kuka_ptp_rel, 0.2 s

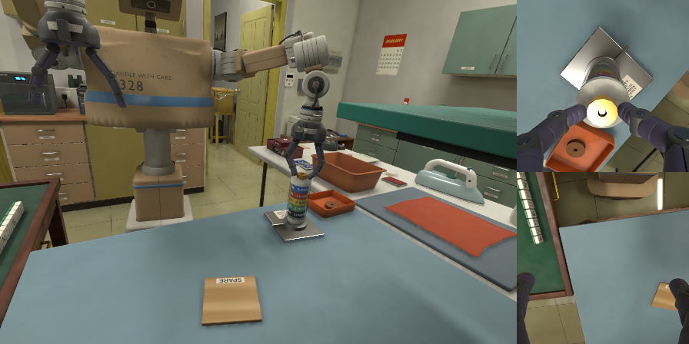R joints 134 -3 -125 68 -75 54 63, 436 -121 353, 0 0 -100, 0 100 0, 126, tips 0 -74 146, 0 74 147. L joints 108 38 -117 70 -80 18 167, 463 394 182, 0 0 -100, -70 -72 0, 28, tips 0 22 146, 0 -23 147. Torso joints 557. Base. Camera 1049 39 425, -88 33 -35, 32 94 8

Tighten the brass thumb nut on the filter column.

R: PTP_REL {A1 -0.01, A2 -0.03, A3 -0.03, A4 -0.05, A5 0.01, A6 0.03, A7 -0.02}
L: PTP_REL {A1 -0.04, A2 -0.12, A3 -0.20, A4 -0.18, A5 0.17, A6 0.11, A7 -1.21}
L: GRIP(11.4)
L: SET_thumb({thumb_x 0.0, thumb_y -2.1, thumb_z -0.9})
L: SET_index({index_x 0.0, index_y 3.3, index_z -1.0})
